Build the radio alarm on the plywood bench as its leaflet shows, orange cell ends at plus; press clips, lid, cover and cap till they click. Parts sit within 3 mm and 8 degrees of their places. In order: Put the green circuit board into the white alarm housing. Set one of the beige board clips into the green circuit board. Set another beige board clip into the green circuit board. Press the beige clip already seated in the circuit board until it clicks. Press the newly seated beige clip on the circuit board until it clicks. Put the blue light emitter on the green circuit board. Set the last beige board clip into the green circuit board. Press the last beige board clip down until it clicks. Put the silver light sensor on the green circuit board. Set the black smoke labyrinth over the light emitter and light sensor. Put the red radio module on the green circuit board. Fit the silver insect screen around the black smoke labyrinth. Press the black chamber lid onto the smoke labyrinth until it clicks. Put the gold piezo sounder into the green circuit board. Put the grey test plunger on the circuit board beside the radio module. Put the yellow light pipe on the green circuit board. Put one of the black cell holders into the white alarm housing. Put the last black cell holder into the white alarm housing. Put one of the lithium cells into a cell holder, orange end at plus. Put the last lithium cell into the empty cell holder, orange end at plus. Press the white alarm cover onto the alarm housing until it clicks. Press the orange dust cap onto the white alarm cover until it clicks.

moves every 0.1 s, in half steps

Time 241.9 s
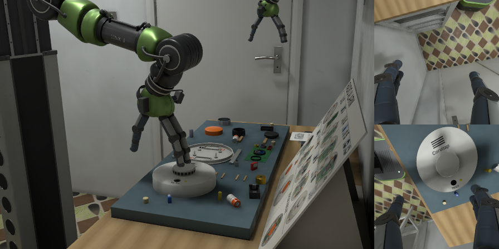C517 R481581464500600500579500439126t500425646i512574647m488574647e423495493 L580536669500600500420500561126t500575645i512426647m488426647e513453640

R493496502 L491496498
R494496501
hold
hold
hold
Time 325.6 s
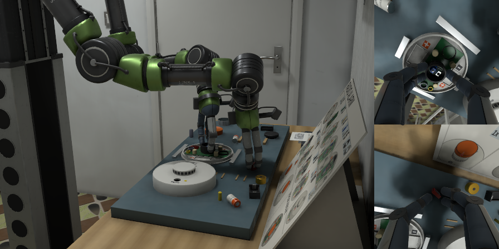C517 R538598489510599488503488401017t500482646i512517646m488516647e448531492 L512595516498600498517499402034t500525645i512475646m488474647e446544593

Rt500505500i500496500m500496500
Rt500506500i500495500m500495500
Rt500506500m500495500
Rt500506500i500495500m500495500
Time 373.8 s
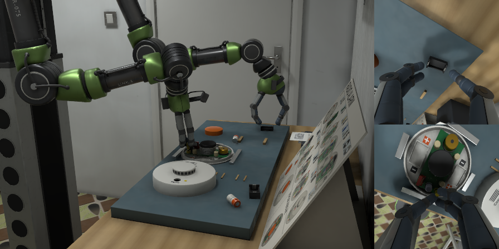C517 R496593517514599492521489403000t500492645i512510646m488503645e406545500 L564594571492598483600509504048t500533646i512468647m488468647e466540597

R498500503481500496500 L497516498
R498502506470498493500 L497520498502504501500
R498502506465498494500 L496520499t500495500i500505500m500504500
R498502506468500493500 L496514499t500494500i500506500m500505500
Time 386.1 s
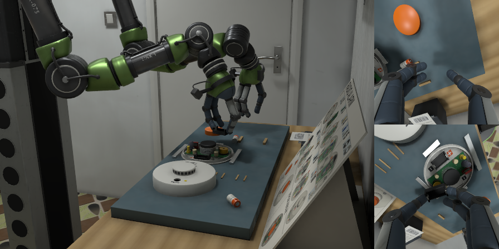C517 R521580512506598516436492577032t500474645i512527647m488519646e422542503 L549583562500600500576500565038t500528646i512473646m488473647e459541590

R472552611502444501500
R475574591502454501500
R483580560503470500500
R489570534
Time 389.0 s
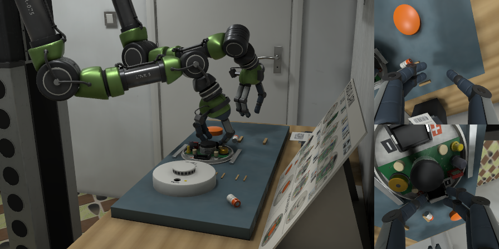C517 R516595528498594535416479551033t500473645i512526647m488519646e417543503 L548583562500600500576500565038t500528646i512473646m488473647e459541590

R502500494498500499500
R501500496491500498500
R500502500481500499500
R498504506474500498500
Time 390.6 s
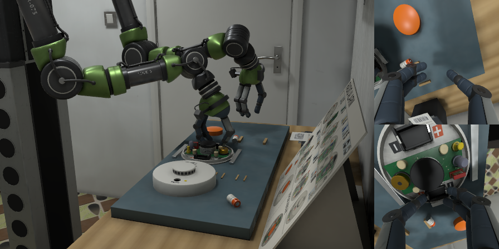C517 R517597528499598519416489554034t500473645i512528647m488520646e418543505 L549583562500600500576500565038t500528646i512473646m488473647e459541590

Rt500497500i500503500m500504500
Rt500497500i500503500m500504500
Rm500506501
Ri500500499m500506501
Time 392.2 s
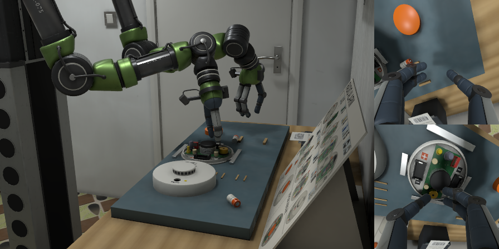C517 R517587513513599510497490599020t500481644i512519646m488519646e425541506 L549583562500600500576500565038t500528646i512473646m488473647e459541590

R500494446501594496500t500503500i500497500m500498500
R498496442505590484500t500498501i500501501m500501501
R498498439510586473500t500498501
R497498440515584464500
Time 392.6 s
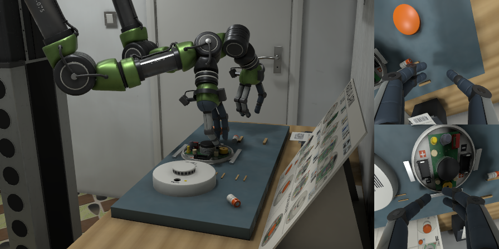C517 R518587504525597504542485590022t500480645i512519647m488519647e427541505 L549583562500600500576500565038t500528646i512473646m488473647e459541590

R497500440519584461500
R496500445523584462500
R496500448526584465500
R499502452529584467500
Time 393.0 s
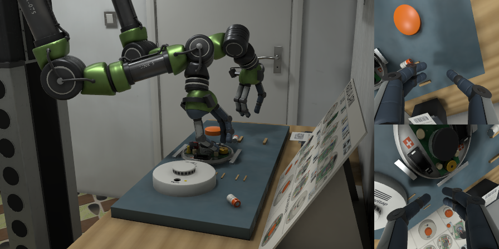C517 R519587495545589500571464561023t500480646i512519647m488520647e421543501 L548583562500600500576500565038t500528646i512473646m488473647e459541590

R499502452531584471500
R499502454532586477500
R499502457534586481500
R500502460535586486500
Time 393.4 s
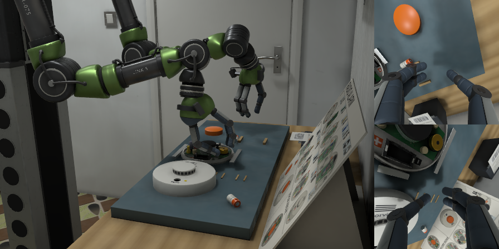C517 R519587488554584492583447517023t500480646i512519647m488520647e418543499 L548583562500600500576500565038t500528646i512473646m488473647e459541590

R500502460536586489500
R500502460536588495500
R500502460537588497500
R503502460538588503500
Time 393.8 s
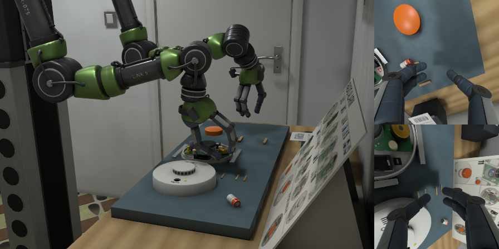C517 R519588482551584483578446468023t500480646i512519647m488520647e419543497 L548583562500600500576500565038t500528646i512473646m488473647e459541590

R504500458538586509500
R504500458538586513500
R503502455537584517500
R505502454536584522500
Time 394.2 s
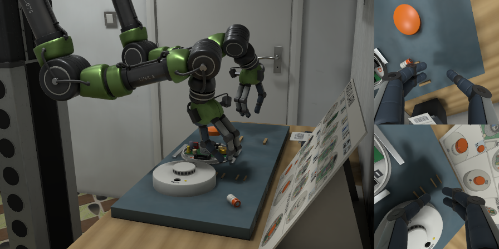C517 R520588475537591480557461427023t500480646i512519647m488520647e425541494 L548583562500600500576500565038t500528646i512473646m488473647e459541590

R504502451537582527500
R505502449538580533500
R506504445536578539500
R507504443533578539500
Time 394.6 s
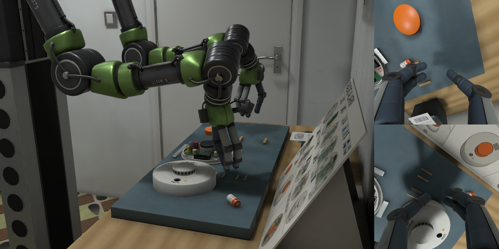C517 R521589467513598488524485404023t500480646i512519647m488520647e435537487 L548583562500600500576500565038t500528646i512473646m488473647e459541590

R506504442528578536500
R503504442521582523500
R502506444513586512500
R500506446506590502500
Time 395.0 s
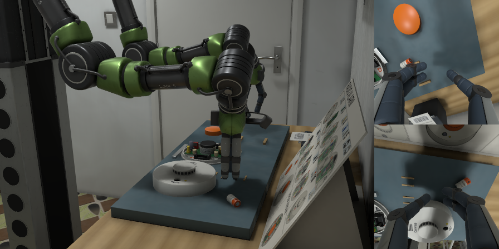C517 R521590458497600498482497402023t500480646i512519647m488520647e442532480 L549583562500600500576500565038t500528646i512473646m488473647e459541590

R499508447502594497500
R500508450501594496500
R501508448499596494500
R503510450499594494500
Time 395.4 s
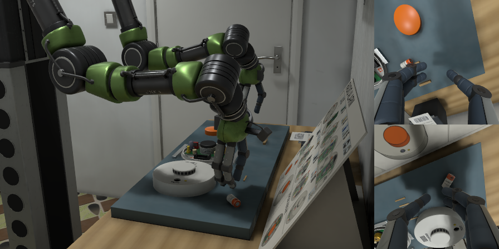C517 R522592451497600500442498419023t500480646i512519647m488520647e437534478 L548583562500600500576500565038t500528646i512473646m488473647e459541590

R503512450499592494500
R502512457498580496500
R499512464498566496500
R499508477498544496500
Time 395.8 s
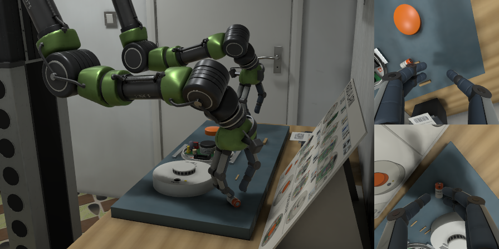C517 R522594443499600500411499455023t500480646i512519647m488520647e432537479 L548583562500600500576500565038t500528646i512473646m488473647e459541590

hold
hold
hold
hold
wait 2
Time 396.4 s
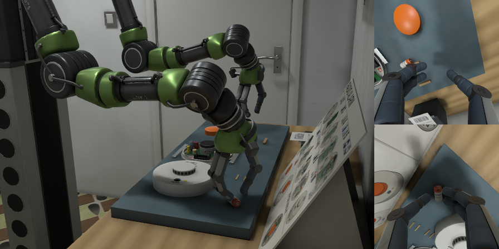C517 R522595442500600500408500462023t500480646i512519647m488520647e431537480 L548583562500600500576500565038t500528646i512473646m488473647e459541590

hold
R498498503
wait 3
R494504501500498500500 L486506489499492502500
R493512500 L472512474496482502500
R493518500 L452524454495470504500
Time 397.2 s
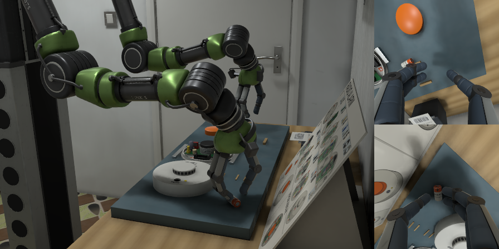C517 R522595443500600500408500461023t500480646i512519647m488520647e431537480 L547584560500600499574501567038t500528646i512473646m488473647e459541590

R494522501t500505500i500496500m500495500 L438530442493462502500
Ri500495500 L433538436493458502500
R497510500t500505500i500495500m500494500 L434542438493458502500
Rt500505500i500495500m500494500 L445540450495466504500
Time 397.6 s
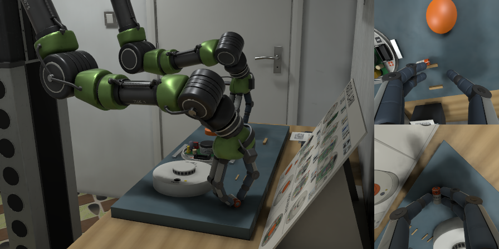C517 R521598442500600500408500461014t500484646i512515647m488515647e431537480 L538589551499600496559504581038t500528646i512473646m488473647e457542588

Rt500502499i500499499m500499499 L459536465495474504500
Rt500504498i500497498m500497498 L475524479
Rt500506497i500496498m500496498
hold
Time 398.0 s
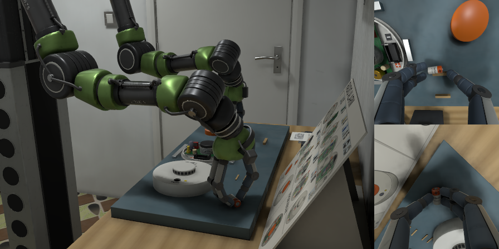C517 R521598442500600500408500461011t500486645i512514646m488514646e431537480 L533594546498600494549506587038t500528646i512473646m488473647e456542587

Rm500495499
Ri500495499
Rm500495498
hold
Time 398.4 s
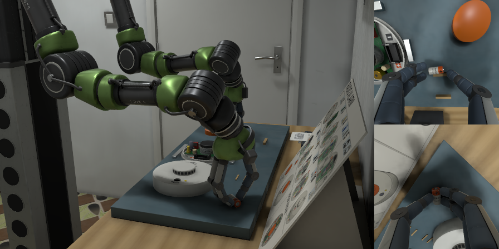C517 R521598442500600500408500461011t500486645i512514646m488514647e431537480 L533594546498600494549506587038t500528646i512473646m488473647e456542587

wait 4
L499500502
hold
hold
L500484507500502500500
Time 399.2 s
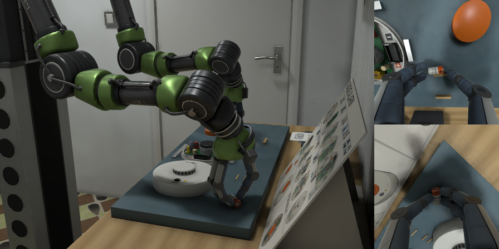C517 R521598442500600500408500461011t500486645i512514646m488514646e431537480 L533594546498600494549507587038t500528646i512473646m488473647e456542587

L502470517501506498500
L510460547504516498500
L516458579504528498500
L523458609507538498500
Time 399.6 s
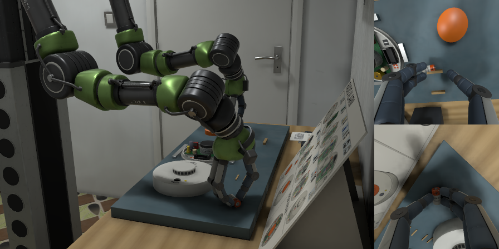C517 R521598442500600500408500461011t500486645i512514646m488514646e431537480 L535589553498600495557505582038t500528646i512473646m488473647e455542589

L527460625508544496500
L525468618508542496500
L521476600508536496500
L514484565505524496500
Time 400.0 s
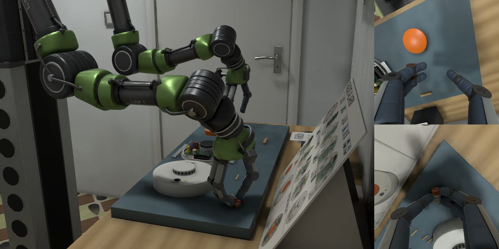C517 R521598442500600500408500461011t500486645i512514646m488514646e431537480 L539584570499600499573501568038t500528646i512473646m488473647e450544596

hold
L502494514
hold
hold
hold
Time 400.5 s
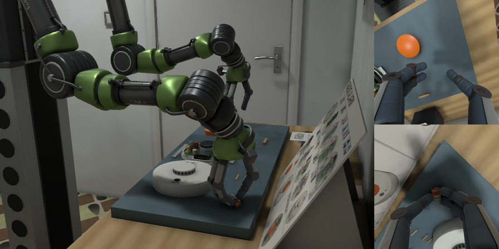C517 R521598442500600500408500461011t500486645i512514646m488514646e431537480 L539583573500600500576500565038t500528646i512473646m488473647e449544597

R497488510499498502500
R498478523499494502500
R496468552499486504500
R494464582498478506500
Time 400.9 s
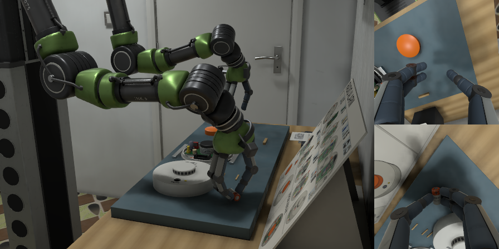C517 R521595446499600499410499457011t500486645i512514646m488514646e430538481 L539583573500600500576500565038t500528646i512473646m488473647e449544597

R491462610496470509500
R489462629493466510500
R490466637493464510500
R490468642493464510500
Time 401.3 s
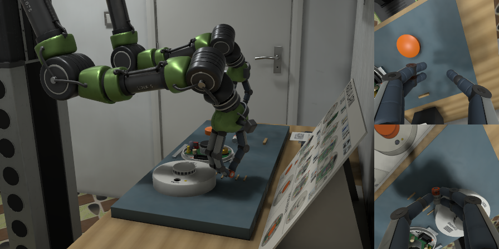C517 R520590465495600495419493442011t500486645i512514646m488514646e428540487 L539583573500600500576500565038t500528646i512473646m488473647e449544597

R490472642493464510500
R488474643493462510500
R488476643493462510500
R488480643493462510500
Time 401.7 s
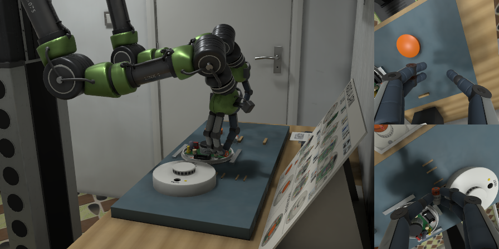C517 R519586487491599489432486428011t500486645i512514646m488514646e427541494 L539583573500600500576500565038t500528646i512473646m488473647e449544597

R487484645491462508500
R487488645491462508500
R487496645490462507500
R488504643490462507500
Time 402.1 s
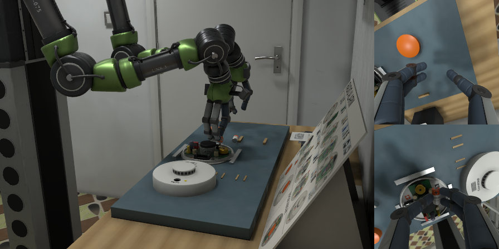C517 R517585509490598482449479417010t500486645i512514646m488514646e428541500 L539583573500600500576500565038t500528646i512473646m488473647e449544597

R488520633491464506500
R490532617492468504500
R491540586495478504500
R494540552499486502500
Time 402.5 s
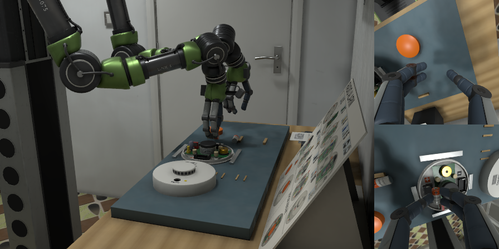C517 R516590526491596475464474411010t500486645i512514646m488514646e430540506 L539583573500600500576500565038t500528646i512473646m488473647e449544597

R495528526t500504499i500495498m500496499
hold
hold
hold
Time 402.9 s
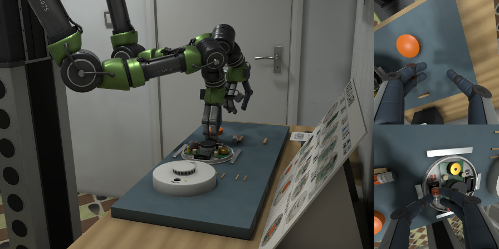C517 R516593529491597476465474410010t500486645i512513646m488513646e430539507 L539583573500600500576500565038t500528646i512473646m488473647e449544597

hold
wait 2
R498498496
hold
hold
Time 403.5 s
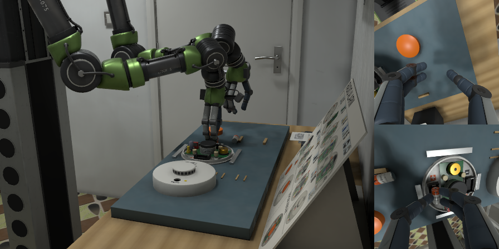C517 R516592528491597476465474410010t500486645i512513646m488513646e430539507 L539583573500600500576500565038t500528646i512473646m488473647e449544597

hold
hold
R497502500498500499500
R497506500
R497510500
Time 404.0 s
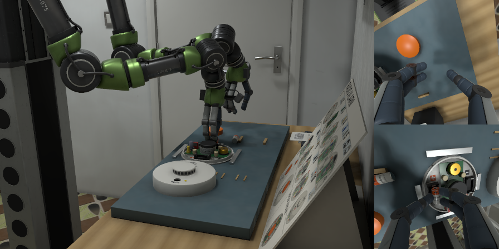C517 R516593528491597475465474410008t500487645i512511645m488512646e430539507 L539583573500600500576500565038t500528646i512473646m488473647e449544597

R497510500500500497500
Rt500504499m500497500
Rt500503499i500499500m500498500
Rt500497501i500503502m500502501
Rt500500501i500500501m500500501
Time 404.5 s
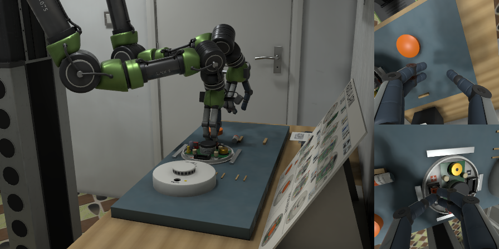C517 R516594528492597475465474410003t500490644i512510646m488510646e430540507 L539583573500600500576500565038t500528646i512473646m488473647e449544597

Rt500496502i500503501m500502501
R498492499t500501500i500499500m500498500
R498476499t500499501i500500501m500501501
R497454500
R497432500m500501500
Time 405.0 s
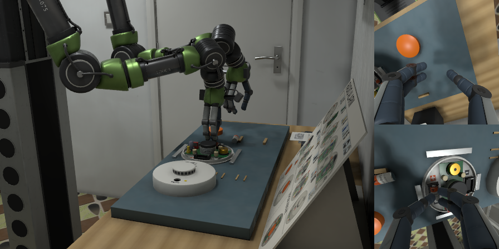C517 R516592528492597475465474410004t500489645i512511647m488510647e430540507 L539583573500600500576500565038t500528646i512473646m488473647e449544597

R497422500
R497426500
R498440499
R498462499
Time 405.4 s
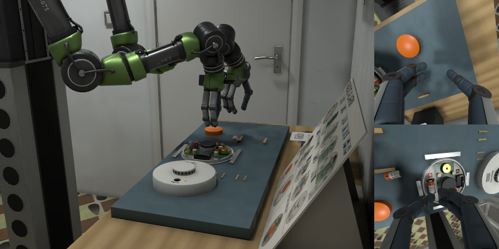C517 R516581528492597475465474410005t500489646i512510647m488510646e431539507 L539583573500600500576500565038t500528646i512473646m488473647e449544597

hold
hold
hold
hold
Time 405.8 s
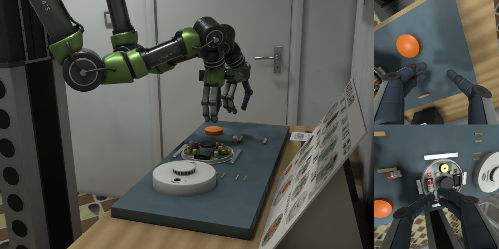C517 R516578528492597475465474410005t500489646i512510647m488510646e431539507 L539583573500600500576500565038t500528646i512473646m488473647e449544597

R494488495500502500500
R488478486501504498500
R470474463504512498500
R449478437507520498500 L496500495500498500500
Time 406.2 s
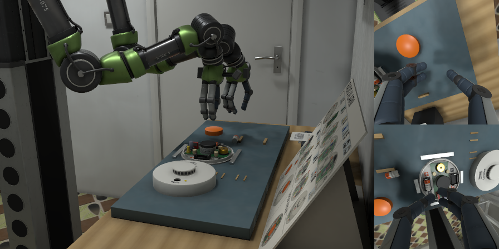C517 R514576526492597477462475411005t500489646i512510647m488510646e430539507 L539583573500600500576500565038t500528646i512473646m488473647e449544597

R430484413507528498500 L492504477500492500500
R416490395508532496500 L486510452497484500500
R409494388509536494500 L480520423496474502500
R407496384509538494500 L477528401493466502500
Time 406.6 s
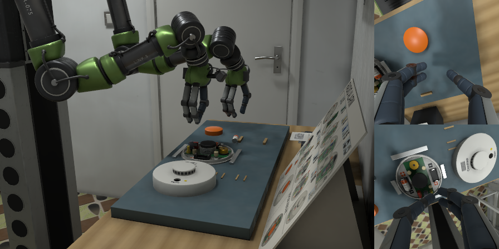C517 R502574510491598483447481418005t500489646i512510647m488510646e418543501 L538585566499600498570502572038t500528646i512473646m488473647e450544596

R405496383509538494500 L475534389492462504500
R407498384509538494500 L473538388492462504500
R406498385509538494500 L477538406493468502500
R406500385508538493500 L482534430496476502500
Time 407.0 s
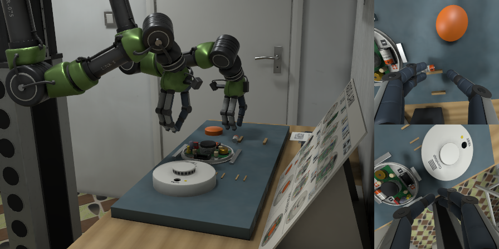C517 R488574492492599491431487429005t500489646i512510647m488510646e402546499 L534591550499600495555505584038t500528646i512473646m488473647e455542589

R406500385508538493500 L488524459497484500500
R406500385506538492500 L493512480
R406502385506538492500
R406504385504536491500
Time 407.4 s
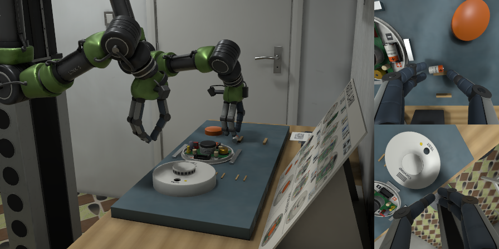C517 R474574474495600497417494444005t500489646i512510647m488510646e390545503 L533594546499600494550506586038t500528646i512473646m488473647e456541587

R407506387503536492500
R409508391503536492500
R421512404502532494500
R436514425502524494500
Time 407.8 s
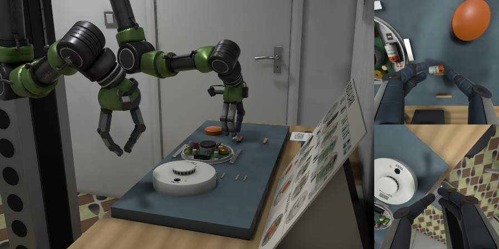C517 R461576458499600500408499460005t500489646i512510647m488510646e387544510 L533594546499600494550506586038t500528646i512473646m488473647e456541587

R460512453
R478506476500508500500
hold
hold
